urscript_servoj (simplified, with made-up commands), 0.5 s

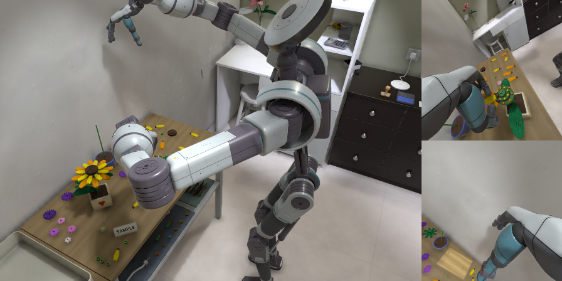R joints 111 35 -72 87 -113 90 -132, 805 -133 632, 0 0 -100, 100 0 0, 119, tips 21 -14 152, 30 130 154, 6 130 155. L joints 98 54 -102 108 104 -48 -44, 597 147 223, 4 8 -100, -3 100 7, 14, tips 24 -34 133, 26 -82 136, 9 -54 93. Torso joints 545. Base. Camera -27 1146 1271, 24 -73 -64, -95 -31 0
right: servoj([1.9400, 0.6195, -1.2480, 1.5244, -1.9637, 1.5713, -2.3022])
right: rq_move(0)
right: set_thumb([0.021, -0.014, 0.152])
right: set_index([0.030, 0.130, 0.154])
right: set_middle([0.006, 0.130, 0.155])
left: servoj([1.7120, 0.9363, -1.7883, 1.8792, 1.8104, -0.8455, -0.7757])
left: rq_move(225)
left: set_thumb([0.024, -0.034, 0.133])
left: set_index([0.026, -0.082, 0.136])
left: set_middle([0.009, -0.054, 0.093])
set_torso([0.545])
set_base([0.000, 0.000, 0.0000])

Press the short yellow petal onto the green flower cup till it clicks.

right: servoj([1.9440, 0.6195, -1.2463, 1.5250, -1.9633, 1.5732, -2.3022])
left: servoj([1.7190, 0.9105, -1.8183, 1.8580, 1.8305, -0.8997, -0.8248])
left: rq_move(224)
left: set_index([0.025, -0.082, 0.135])
set_torso([0.544])
set_base([0.000, 0.000, -0.0001])
